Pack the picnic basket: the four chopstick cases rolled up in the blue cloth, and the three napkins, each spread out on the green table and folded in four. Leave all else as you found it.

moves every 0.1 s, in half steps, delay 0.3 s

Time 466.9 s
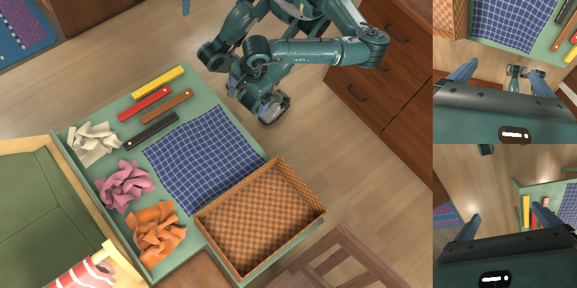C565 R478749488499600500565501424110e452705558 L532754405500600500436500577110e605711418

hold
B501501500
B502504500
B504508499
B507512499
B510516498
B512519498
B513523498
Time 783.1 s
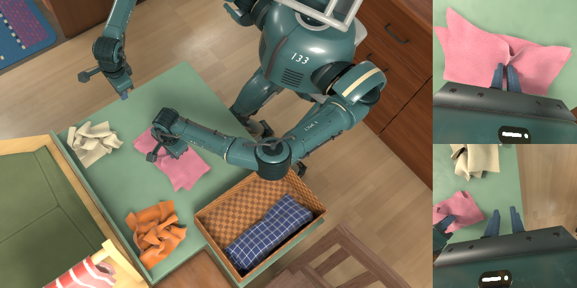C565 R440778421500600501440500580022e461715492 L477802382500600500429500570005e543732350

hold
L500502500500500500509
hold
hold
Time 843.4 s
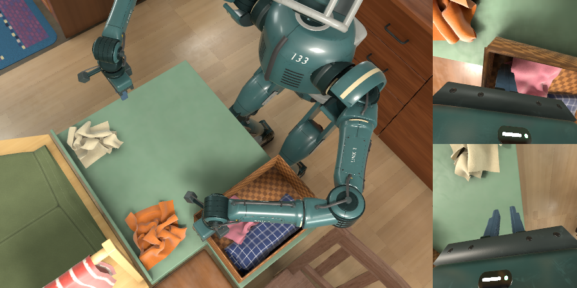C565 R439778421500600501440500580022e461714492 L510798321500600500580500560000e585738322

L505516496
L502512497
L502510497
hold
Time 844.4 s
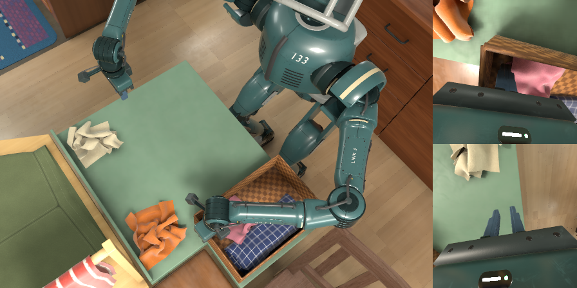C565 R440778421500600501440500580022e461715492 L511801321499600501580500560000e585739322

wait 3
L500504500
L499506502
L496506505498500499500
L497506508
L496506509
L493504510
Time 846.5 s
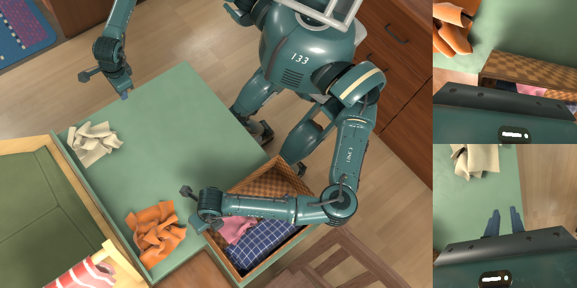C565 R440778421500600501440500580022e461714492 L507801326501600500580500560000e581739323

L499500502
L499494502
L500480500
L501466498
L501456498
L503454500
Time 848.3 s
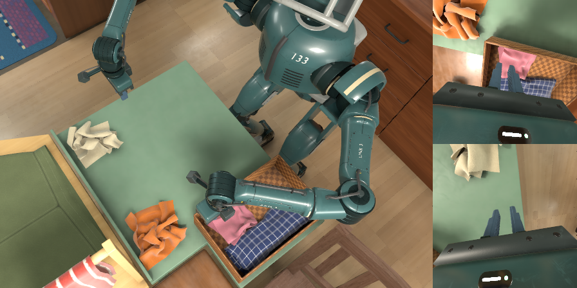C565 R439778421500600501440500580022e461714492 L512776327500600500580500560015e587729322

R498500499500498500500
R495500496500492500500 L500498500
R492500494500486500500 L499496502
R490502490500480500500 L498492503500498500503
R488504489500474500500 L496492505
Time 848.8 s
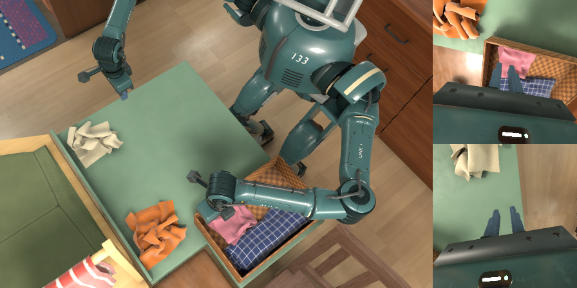C565 R439778421500600501439500579022e461714492 L512776327500600500580500560015e587728322

R485506489500470500500 L494492508
R485506489500470500500 L493492512500498500500
R484506488500470500500 L492494514
R484508488500468500500 L491494516500498500500
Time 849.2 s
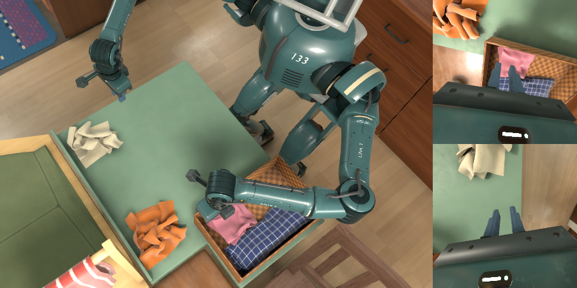C565 R437779419500600501428500570022e461716490 L512774328500600500579500561018e586728322

R487510488499470502500 L490496517500496500503
R487510488499470502500 L489496519500496500500
R485512489500470500500 L487496521500496500500
R485512489500470500500 L485498521500496500500
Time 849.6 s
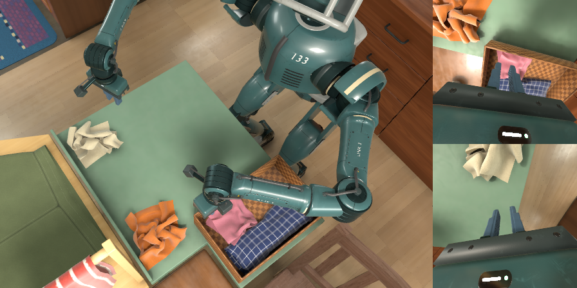C565 R434780417501600501414500551022e460718486 L510773331500600500579500562018e584727323

R488514489500470500500 L485498524500496500500
R488514489500470500500 L485500524500496500500
R487514491500468500500 L484500525500496500500
R487514491500470500500 L484500525500494500500
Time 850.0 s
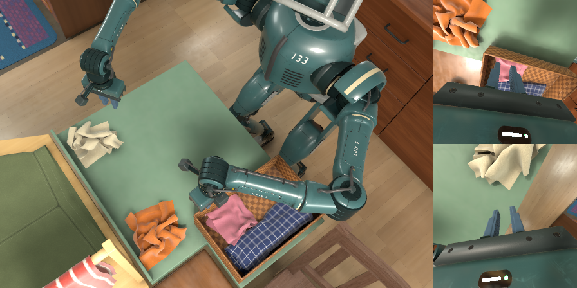C565 R431782414500600501405500530022e460720483 L507772335500600500577500564021e581727324

R487514491500470500500 L484500528500494500500
R490518490500470500500 L481502533500494500500e480492510
R490522490500470500500 L477504538500492500500
R489526492500470500500 L474506543500492500500
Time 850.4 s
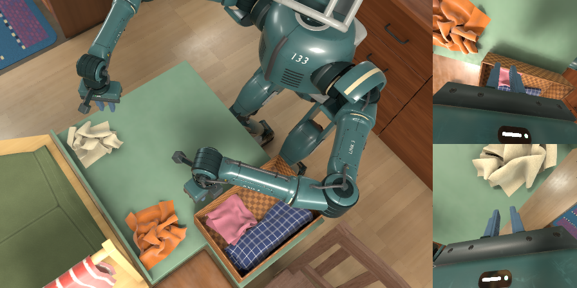C565 R428785412500600501400500507022e460723479 L504772341500600500574500567021e576727326

R489530492500470500500 L470508548502490501500
R490532490499470502500 L469508552502488501500
R489532492499470502500 L469510552500488500500
R490530493500472500500 L471510550500490500500
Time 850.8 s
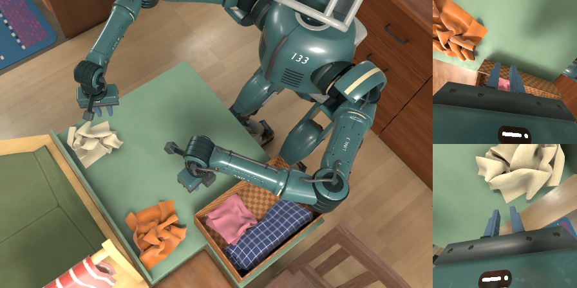C565 R426790410500600501401501484022e460726476 L499773348500600499570500571021e570726328

R492528494500476500500 L471510546500492500500e464496526
R495520496500484500500 L480506530500494500500
R497512498500490500500 L489502519500496500500
L496502509
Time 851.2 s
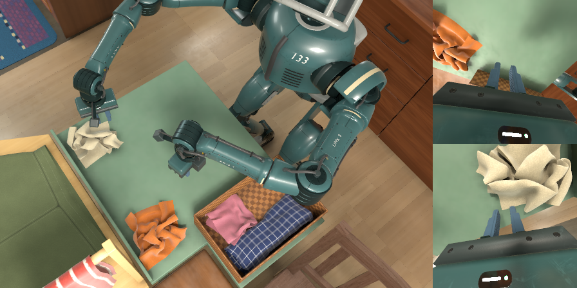C565 R424797408500600501407500462022e460730472 L492775360500600500564500577021e562726333

hold
hold
hold
R498504499
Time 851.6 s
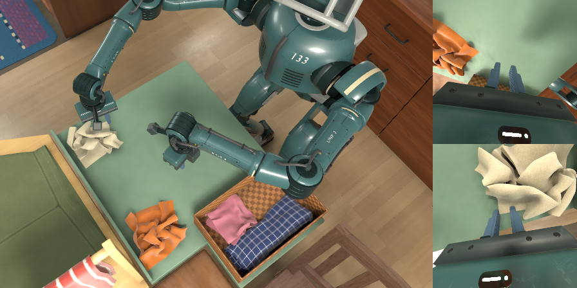C565 R423800407500600501411500454022e460732471 L489776364500600500561500579021e558726336

R497512498
R495518496
R492518497
R495514496
R498514499
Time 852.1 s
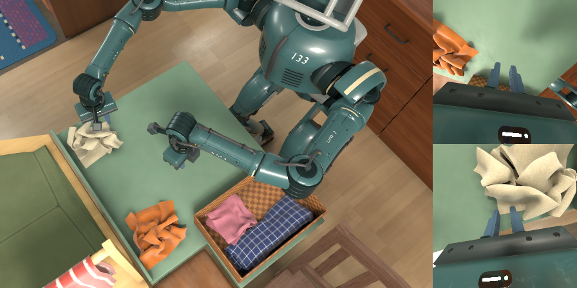C565 R422801407500600501411500455022e460733470 L489776364500600500562500579021e558726336

R500512500
R500510500
hold
R500508500
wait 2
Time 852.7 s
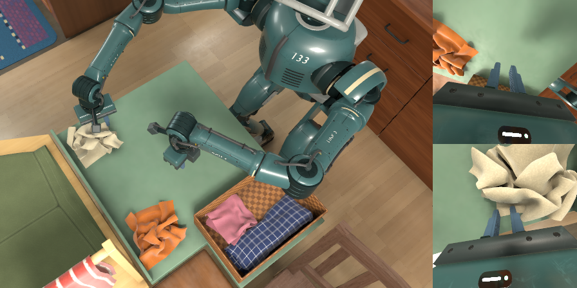C565 R422802406500600500411500455022e460734469 L489776364500600500562500579021e558726336

hold
hold
R500508500498500499495
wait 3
R499508502501500498495
hold
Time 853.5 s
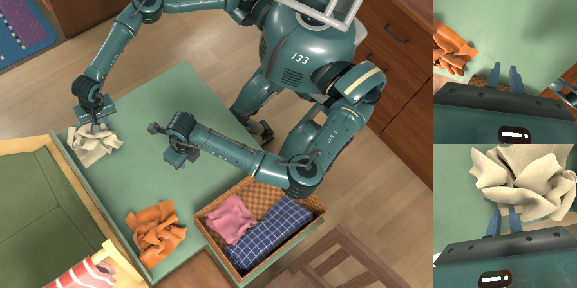C565 R421802406500600500411500455018e460734469 L489776364500600500562500579021e558726336

R502508501
hold
R502508501500500500496
hold
hold
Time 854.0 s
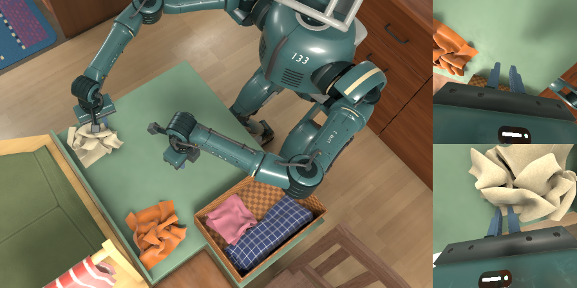C565 R421802406500600500411500455013e460735469 L489776364500600500562500579021e558726336

hold
R502508501501500498497
hold
hold
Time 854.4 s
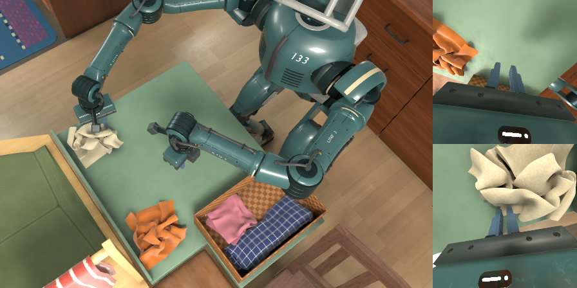C565 R421802406500600500411500455010e460734469 L489776364500600500562500579021e558726336

hold
R502510501
hold
R502508501
hold
hold
hold
hold
hold
hold
hold
R502510501
hold
R502508501
hold
hold
hold
hold
hold
hold
hold
R502510501
hold
R502508501
hold
hold
hold
hold
hold
hold
R502510501
hold
R502508501
hold
hold
hold
hold
hold
hold
hold
R502510501
hold
R502508501
hold
hold
hold
hold
hold
hold
R502510501
hold
R502508501
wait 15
R502506501
hold
hold
R503504502
hold
hold
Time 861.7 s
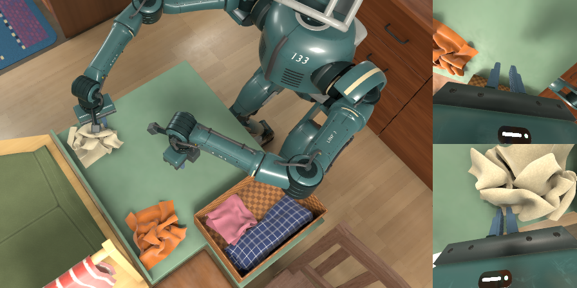C565 R421802406500600500411500455008e460734469 L489776364500600500562500579021e558726336

R500504503
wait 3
R502502501
hold
R500500500
hold
R502498501
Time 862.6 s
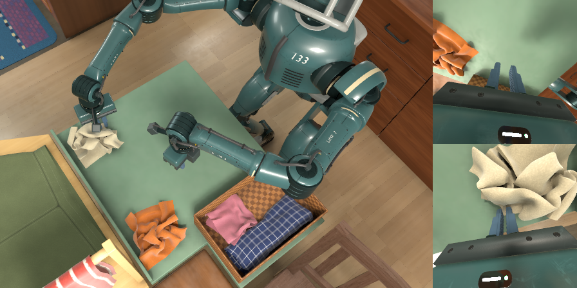C565 R422802406500600500411500454008e460734470 L489776364500600500562500579021e558726336

R502496501
R503492502
R505490504
R506488505
R506488505500500500495
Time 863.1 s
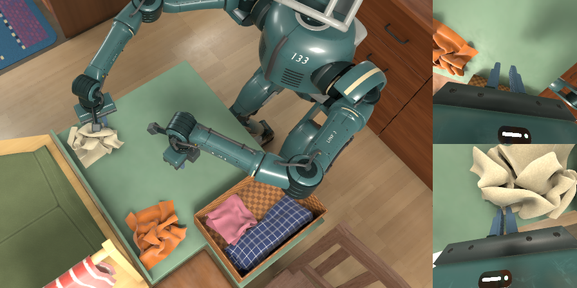C565 R422802407500600500411500455006e460734470 L489776364500600500562500579021e558726336

R505492504
hold
hold
hold
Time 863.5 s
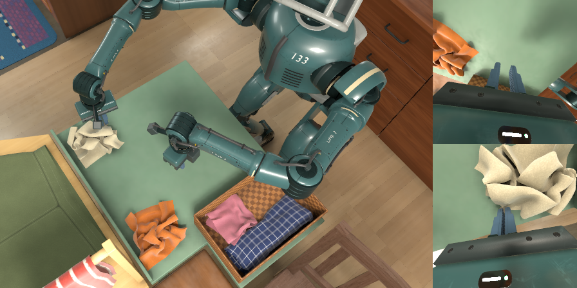C565 R423799407500600500411500454002e460732472 L489776364500600500562500579021e558726336

hold
R503500502
R510498507
R519498511
R527498517
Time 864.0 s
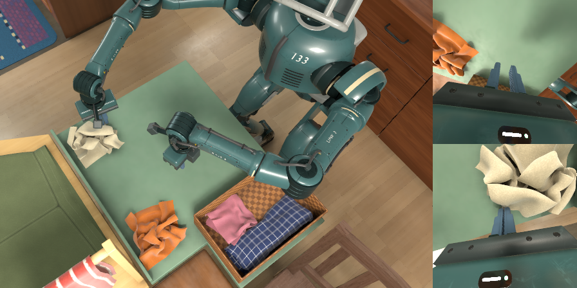C565 R424799408501600500411500455002e459732472 L489776364500600500562500579021e558726336

R533498522
R538498526
R539498524
R539498524
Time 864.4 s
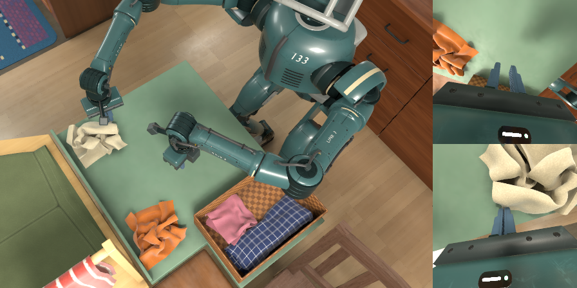C565 R428798411500600500411500455002e459731477 L489776364500600500562500579021e558726336

R541498525
R541498525
R541498525
R541498525
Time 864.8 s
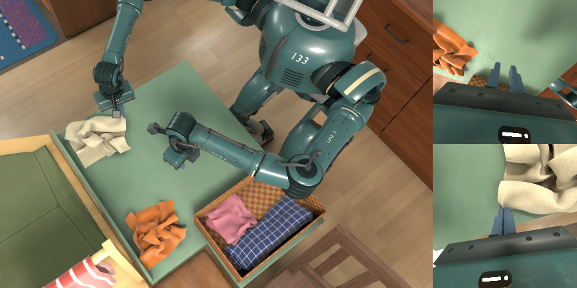C565 R437798416500600500411500455002e458729486 L489776364500600500562500579021e558726336

R538498526e504486528
R538498526e504488528
R539498524500500500500
R539498524
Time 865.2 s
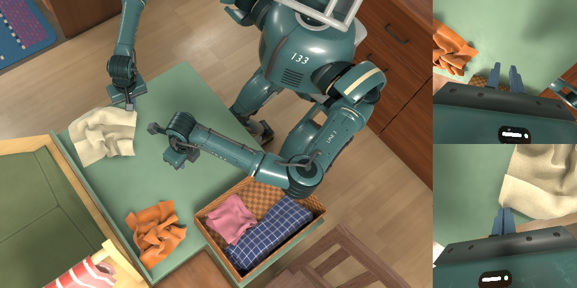C565 R446798422500600500411500455002e458728493 L489776364500600500562500579021e558726336

R536498522
R530498520
R522498514
R514498508
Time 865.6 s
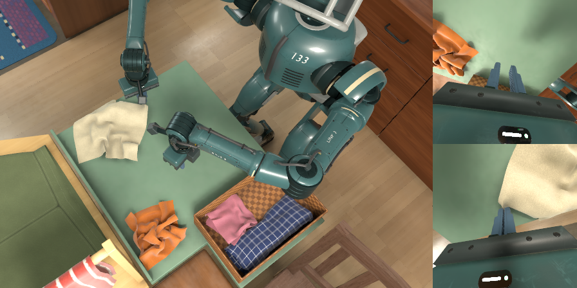C565 R454797427500600500411500455002e459726500 L489776364500600500562500579021e558726336

hold
R502500501
hold
hold
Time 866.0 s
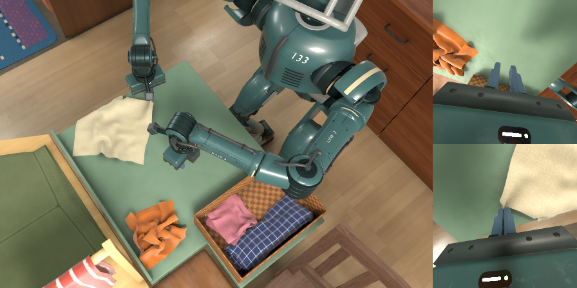C565 R458797430500600500411500455002e460726503 L489776364500600500562500579021e558726336

hold
L496502502500502500500
R500500500500502500500 L489502505500506500500
R500500500500506500500 L480506507500514500500
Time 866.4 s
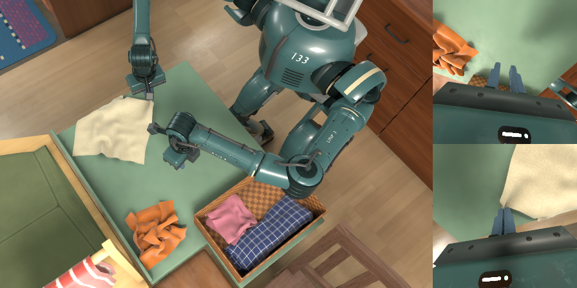C565 R458797430500600500411500455002e460726503 L489776364500600500562500579021e558726336

R500500500500508500500 L473508510500520500495
R500502500500510500500 L466512512500526500500
R500502500500510500500 L462516514499530502494
R500502500500512500500 L459520515500530503500
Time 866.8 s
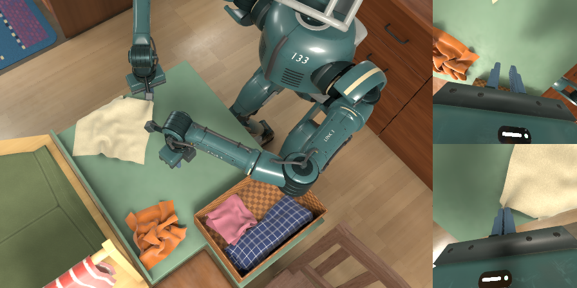C565 R458797430500600500410500457002e460726503 L486777365500600500567500574021e556726338

R500502500500512500500 L459522515502530501500
R500502500500514500500 L458522516500530500500
R500504500500514500500 L460524518499530502496
R500504500500514500500 L461526516499530502500
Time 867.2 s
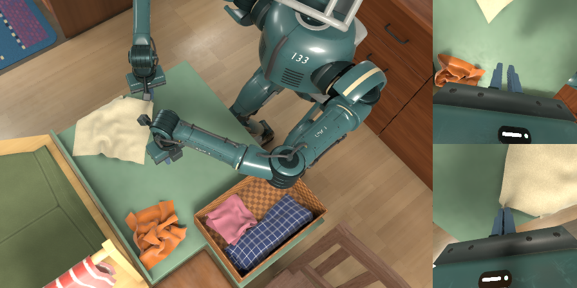C565 R458797430500600500406500465002e460726503 L477780368500600500582500558012e549729343

R500504500500514500500 L462528514500528500500
R500504500500516500500 L461530516500530500500
R500504500500516500500 L459530515499530502494
R500504500500516500500 L459534515499530502500
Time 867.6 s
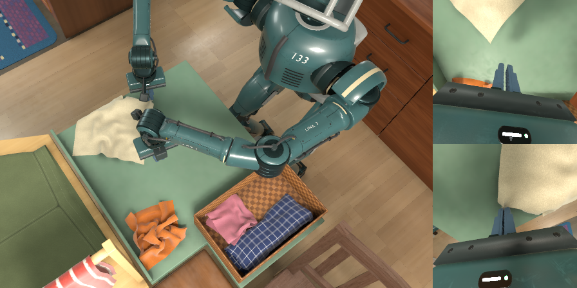C565 R458798430500600500403500475001e460726503 L469786372500600500593500538006e542732351

R500506500500516500500 L462538514499528502500
R500508500500516500500 L465538514500526503500
R500506500500514500500 L472532512502522501500
R500504500500510500500 L478524509500516500500
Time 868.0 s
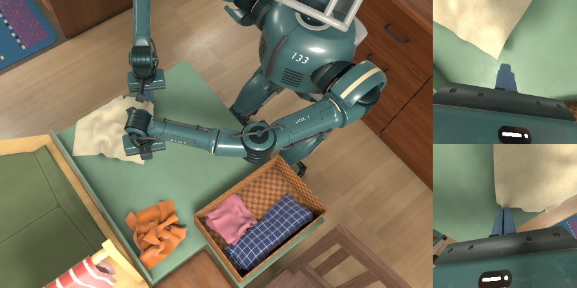C565 R458799430500600500401500486001e460727503 L460793375501600500599500516000e535737362

R499502502500506500500 L486514505499510502500
L494506501499506502500
R500500500500502500500 L498502499
Re501492498
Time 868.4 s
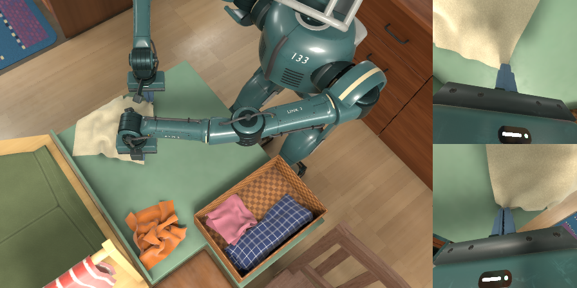C565 R458800430500600500400500495001e460727503 L454799377500600501600500502000e530741376

hold
hold
hold
R500502500 L500502500
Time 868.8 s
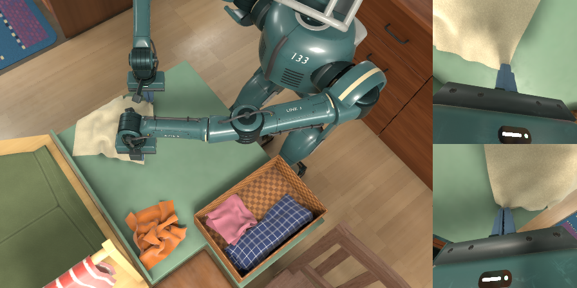C565 R458800430500600500400500497001e460727503 L454800377500600500600500500000e529742378

R500508500 L500508500
R500512500 L500512500
R500514500 L500514500
R500514500 L500514500
R500510500 L497510500
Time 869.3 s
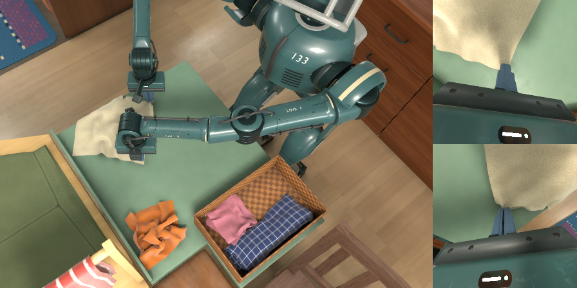C565 R458801430500600500400500497001e460726503 L454800377500600500600500500000e529742378

R500506500 L497508500
hold
R500506500 L500506500
R500504500 L500504500
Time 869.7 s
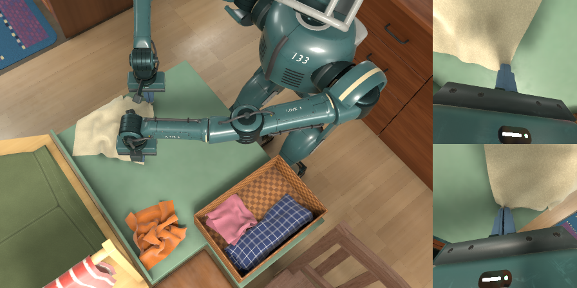C565 R458801430499600500400499497001e460727503 L454802377500600500600500500000e529743379

hold
hold
hold
hold
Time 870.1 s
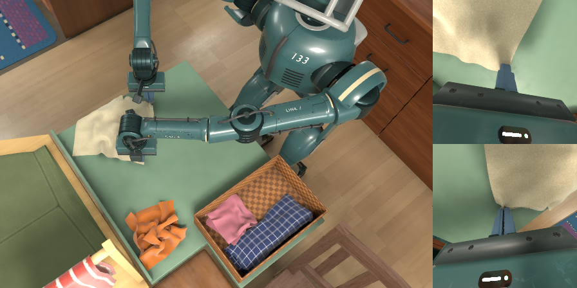C565 R458801430500600500400500497001e460727503 L454802377500600500600500500000e529743379

hold
R503504500 L503504500
R508504499 L508504499
R516504495 L518504496
R524504495 L526504495
R529504494 L530504492
R532504494 L533504492
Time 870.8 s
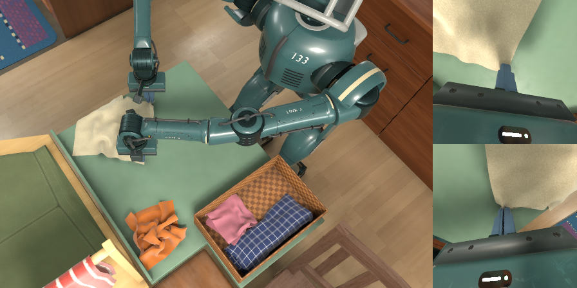C565 R459801430500600500400500497001e460727502 L455802377500600500600500500000e530743376

R530504492 L535504493
R532504494 L535504493
R532504494 L535504493
R533504492 L536504492
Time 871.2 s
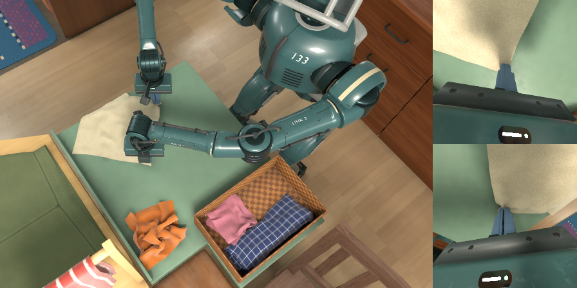C565 R464801429499600500400499497001e460726501 L460802376499600500600501500000e535743363

R533504492 L536504492
R532504494 L535504493
R532504494 L535504493
R534504495 L536504492
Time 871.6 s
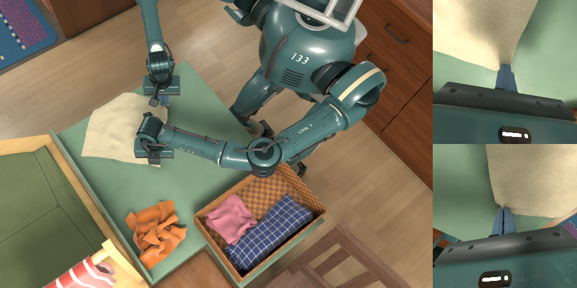C565 R471801427499600500400499497001e459726499 L467802375499600500600501500000e540743354

R532504494 L536504492
R532504494 L535504493
R532504494 L535504493
R532504494 L533504492
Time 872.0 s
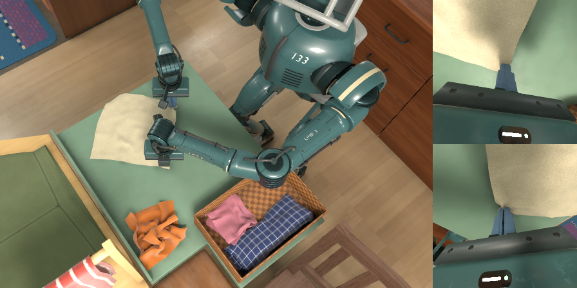C565 R477801426499600500400499497001e459726496 L475802373499600500600501500000e545743347

R533504492 L534504490
R533504492 L536504492
R532504494 L535504493
R532504494 L535504493
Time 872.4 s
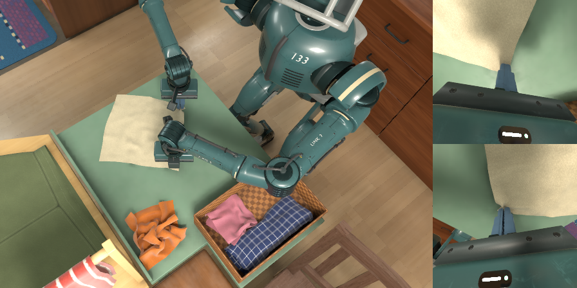C565 R483801425499600500400499497001e459725492 L481802372499600500600501500000e550743341

R532504494 L535504493
R532504494 L535504493
R528504496 L532504494
R525504496 L526504495
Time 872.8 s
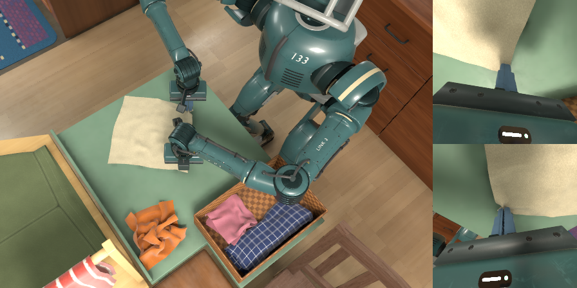C565 R491801423499600500400499497001e459725487 L489802371499600500600501500000e556743337

R517504497 L518504496
R511504498 L512504497
hold
hold
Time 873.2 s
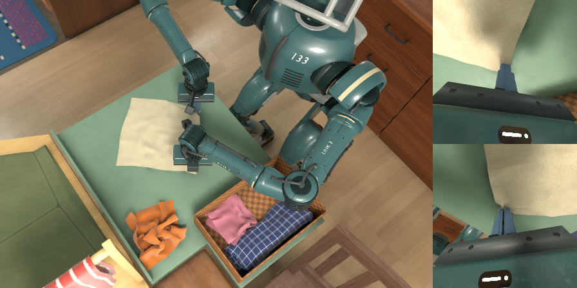C565 R496801422499600500400499497001e459725483 L495802369499600500600501500000e561743333

hold
R500504500501500498510
R502504501501500498506
R504506501500500500508
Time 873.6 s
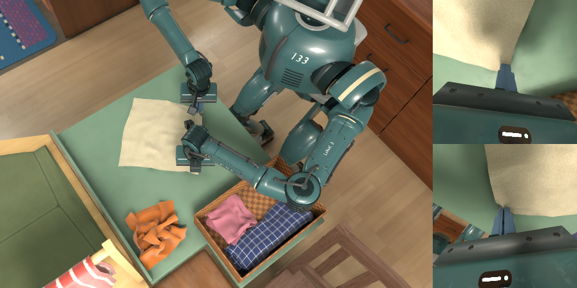C565 R498801422499600500400499497001e459725482 L496802369499600500600501500000e562743332

R506504499
R506504499500500500507
R504502498
R504500498500500500504
